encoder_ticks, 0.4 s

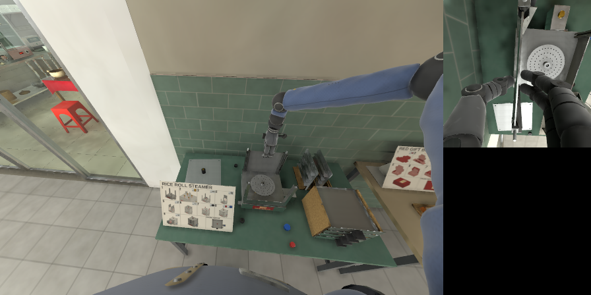R joints 102 32 -126 96 -60 7 -27, 800 -218 277, 0 0 -100, -100 1 0, 10, tips 0 -17 176, 15 16 178, -15 16 178. Torso joints 899. Base. Camera 140 1 977, 70 7 -72, 10 -100 0
3207,2413,620,3137,1365,2129,1738,10,0,-17,176,15,16,178,-15,16,178,899,0,0,2048

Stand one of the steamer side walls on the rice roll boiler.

3215,2416,623,3144,1358,2132,1740,24,0,-24,176,15,22,178,-15,22,178,900,0,0,2048
